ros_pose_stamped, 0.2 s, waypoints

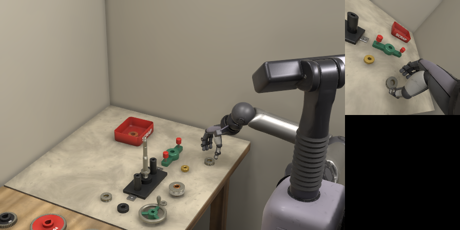R 435 -404 895, 7 13 -99, 87 -50 0, 46, tips 13 10 104, 17 69 105, 4 69 106, -10 69 103. Base. Camera -132 983 1848, 40 -78 -48, -89 -46 1
pose: {position: {x: 0.4354, y: -0.4042, z: 0.8946}, orientation: {x: -0.863, y: -0.500, z: -0.065, w: 0.039}}
gripper: {position: 0.0462}
thumb: {thumb_x: 0.0131, thumb_y: 0.0102, thumb_z: 0.1045}
index: {index_x: 0.0173, index_y: 0.0687, index_z: 0.1055}
middle: {middle_x: 0.0035, middle_y: 0.0692, middle_z: 0.1057}
ring: {ring_x: -0.0104, ring_y: 0.0689, ring_z: 0.1027}
base: {forward: 0.0000, left: 0.0000, turn_left: 0.000}

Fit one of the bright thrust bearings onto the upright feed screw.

pose: {position: {x: 0.4367, y: -0.4011, z: 0.8709}, orientation: {x: -0.862, y: -0.500, z: -0.065, w: 0.039}}
gripper: {position: 0.0463}
thumb: {thumb_x: 0.0131, thumb_y: 0.0103, thumb_z: 0.1045}
ring: {ring_x: -0.0108, ring_y: 0.0686, ring_z: 0.1025}
base: {forward: 0.0001, left: -0.0002, turn_left: 0.000}
